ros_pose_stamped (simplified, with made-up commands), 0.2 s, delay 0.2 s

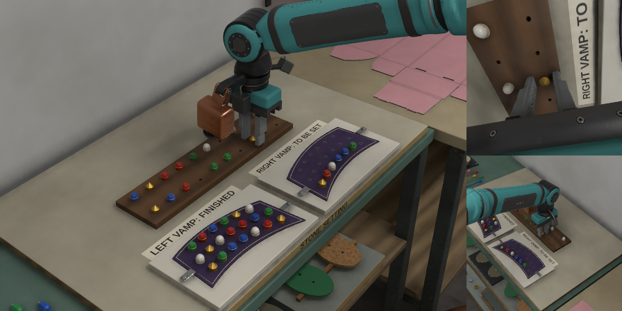R 597 285 845, 0 0 -100, -94 -33 0, 26. Camera -405 901 1648, 70 -40 -59, -51 -86 -3
pose: {position: {x: 0.5972, y: 0.2853, z: 0.8450}, orientation: {x: 0.816, y: -0.578, z: -0.001, w: 0.000}}
gripper: {position: 0.0260}

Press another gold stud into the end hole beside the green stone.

pose: {position: {x: 0.5969, y: 0.2855, z: 0.8504}, orientation: {x: 0.816, y: -0.578, z: -0.002, w: 0.000}}
gripper: {position: 0.0000}
